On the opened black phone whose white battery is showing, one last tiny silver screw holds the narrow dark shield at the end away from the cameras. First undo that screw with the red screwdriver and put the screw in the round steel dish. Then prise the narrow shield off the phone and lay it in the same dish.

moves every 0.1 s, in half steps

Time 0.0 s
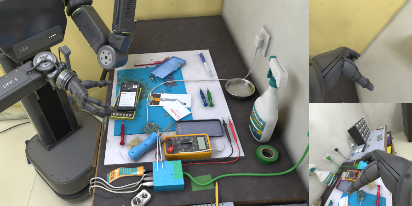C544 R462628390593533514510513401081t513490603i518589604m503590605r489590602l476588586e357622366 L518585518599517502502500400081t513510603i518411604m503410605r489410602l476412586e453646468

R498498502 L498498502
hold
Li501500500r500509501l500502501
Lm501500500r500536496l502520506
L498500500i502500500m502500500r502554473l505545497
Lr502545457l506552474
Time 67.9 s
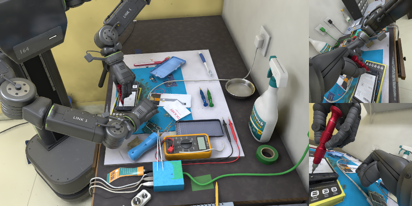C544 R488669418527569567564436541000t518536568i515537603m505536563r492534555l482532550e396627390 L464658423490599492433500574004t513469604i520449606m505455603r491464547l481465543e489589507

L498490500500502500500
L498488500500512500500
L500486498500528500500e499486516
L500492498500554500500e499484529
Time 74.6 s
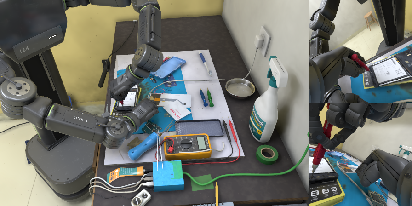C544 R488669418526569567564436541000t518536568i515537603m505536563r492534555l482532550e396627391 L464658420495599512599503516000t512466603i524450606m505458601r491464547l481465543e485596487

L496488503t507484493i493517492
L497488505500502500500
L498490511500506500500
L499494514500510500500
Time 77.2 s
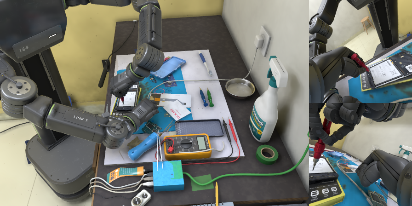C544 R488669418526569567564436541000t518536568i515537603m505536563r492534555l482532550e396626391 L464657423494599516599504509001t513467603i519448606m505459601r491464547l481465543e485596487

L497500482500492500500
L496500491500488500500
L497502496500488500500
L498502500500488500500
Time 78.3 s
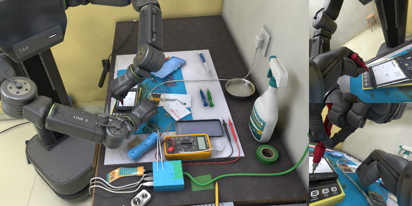C544 R488669418527569567564436541000t518536568i515537603m505536563r492534555l482532550e396626391 L464658421492599515598505519001t513467603i519448606m505459601r491464547l481465543e485596487

hold
L498502500
L498502500
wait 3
L498502500500498500500
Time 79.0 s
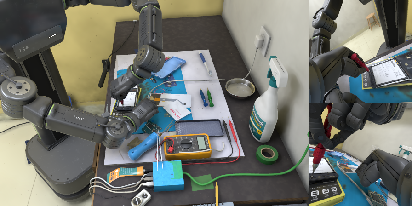C544 R488669418527569567564436541000t518536568i515537603m505536563r492534555l482532550e396626391 L464658421492599515598505519001t513467603i519448606m505459601r491464547l481465543e485596487

L498502500500492500500
L498502502500482500500t505484493i498519492
L500502502500470500500
L501502504500458498500e513492536
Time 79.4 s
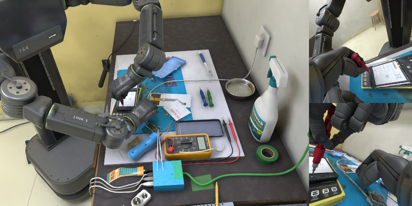C544 R488669418527569567564435541000t518536568i515537603m505536563r492534555l482532550e396626391 L464658421491599514596505529000t513467603i521449606m505459601r491464547l481465543e486596489

L501502504500446500500
L501502504500440500500e517500558
L501502504498436500500
L501502504498436500500
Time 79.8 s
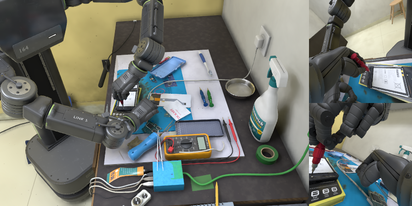C544 R488669418527569567564436541000t518536568i515537603m505536563r492534555l482532550e396627391 L464658421487599511582504557000t512466603i521449606m505459601r491464547l481465543e488595497

L499500504498440500500
L499500504500444500500
L498500502500450500500t507485494i495519492
L498502502500456500500
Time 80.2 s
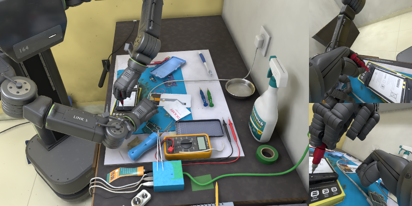C544 R488669418527569567564436541000t518536568i515537603m505536563r492534555l482532550e396627391 L464658422485599507561504579001t513467604i516448606m505459601r491464547l481465543e489593505

L496502503500466500500
L498502502500472500500t503483493i503518493m500499501e499478514
L498502502500480500500
L498500500500486500500t497483493m500499501
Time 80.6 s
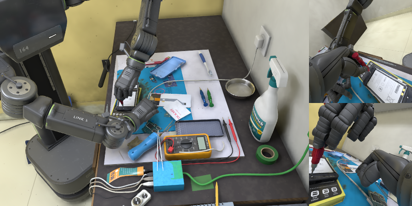C544 R488669418526569567564436541000t518536568i515537603m505536563r492534555l482532550e396627391 L465658422484599504549505587002t518468604i519448606m505459601r491464547l481465543e489589508

hold
hold
hold
Lt505485494i496518492
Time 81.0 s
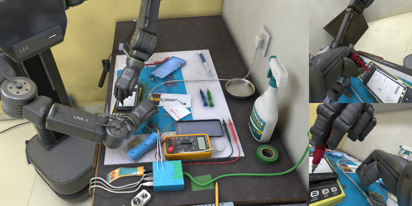C544 R488669418526569567564436541000t518536568i515537603m505536563r492534555l482532550e396627391 L465658422484599504547505588000t512466603i521449606m505459601r491464547l481465543e489588508

hold
hold
L498496500
L498490500
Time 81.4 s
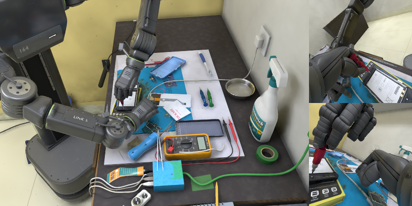C544 R488669418527569567564436541000t518536568i515537603m505536563r492534555l482532550e396627391 L464658422484599504547504588001t512467604i518449606m505459601r491464547l481465543e489588508

L498482500500512500500
L496478501500526500500
L496484501500548500500t506483493
L496492501500570500500e498532454
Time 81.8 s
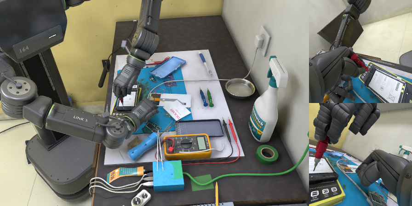C544 R488669418527569567564436541000t518536568i515537603m505536563r492534555l482532550e396627391 L465656422485599506560504580001t512467604i518449606m505459601r491464547l481465543e489590507

L499502504500594500500e493540428
L499506508500610500500
L499506514500608500500
L499504516500594500500e480522426
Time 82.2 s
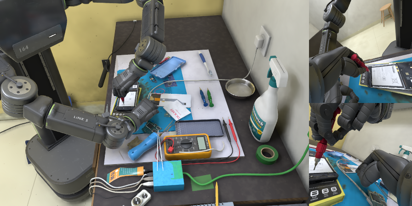C544 R488669418527569567564436541000t518536568i515537603m505536563r492534555l482532550e396626391 L465657424490599513593504536001t513467604i518449606m505459601r491464547l481465543e488596496

L499502514500570500500e482506444
L498500511500548500500e483488454
L499500506e488484470
L499498504500512500500t504483493
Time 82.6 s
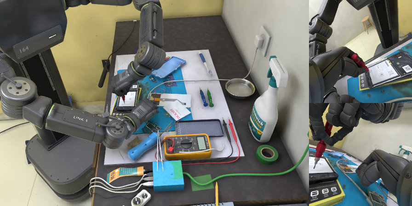C544 R488669418527569567564435541000t518536568i515537603m505536563r492534555l482532550e396626391 L465657425494599515599505510001t513467604i518449606m505459601r491464547l481465543e486595489

hold
hold
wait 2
L495498495502500498500
L494498489
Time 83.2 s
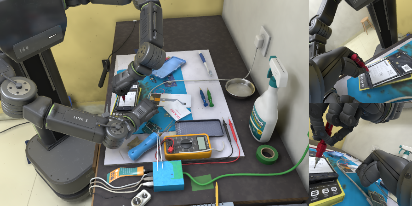C544 R488669418527569567564436541000t518536568i515537603m505536563r492534555l482532550e396626391 L465657425494599515599505509001t513467604i518449606m505459601r491464547l481465543e485594488

L492498481e489498474
L492498479502498500500e489500472
L492500481502494500500e490498479
L493500485500492500500
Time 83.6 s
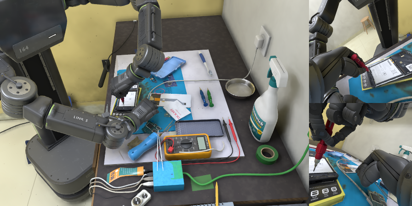C544 R488669418527569567564435541000t518536568i515537603m505536563r492534555l482532550e396626391 L464657422494598517599504510001t513467604i518449606m505459601r491464547l481465543e484594485

L496502491500488500500
L497502496500486500500
L498502498500486500500
L498502500
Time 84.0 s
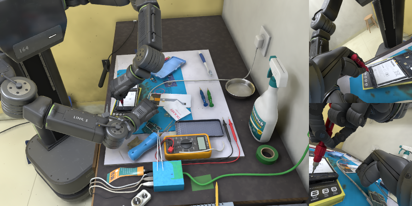C544 R488669418527569567564436541000t518536568i515537603m505536563r492534555l482532550e396626391 L464657421493598516599504517001t513467604i518449606m505459601r491464547l481465543e484594485

L498500500500494500500t504483493m500499501
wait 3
L498500502
hold
hold
